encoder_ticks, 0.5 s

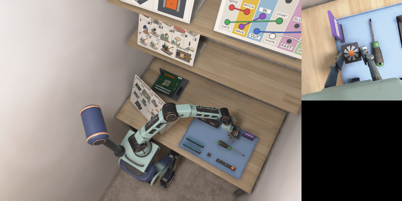R joints 31 46 -25 75 7 46 36, 449 -525 68, 2 -34 -94, -100 -5 0, 57. Torso joints 261. Base. Camera -117 -563 1800, 26 37 -89, 52 -83 -19
2401,2575,1760,2902,2131,2575,2458,57,261,0,0,2048

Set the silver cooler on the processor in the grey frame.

2352,2432,1776,2980,2118,2616,2414,49,261,0,0,2048
